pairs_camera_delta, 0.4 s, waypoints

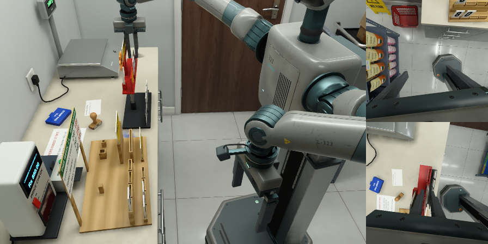R -223 -302 1367, -1 74 67, 100 -3 5, 20. L 164 207 771, -1 76 64, -27 -62 73, 128. Base. Camera 937, 1 -77 -64

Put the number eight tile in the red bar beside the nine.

R: position x=+0 y=-12 z=-10 rotation rx=+0.0 ry=+0.0 rz=+0.1 | L: position x=+0 y=+0 z=+0 | base forward=+0 left=+0 turn_left=+0.0
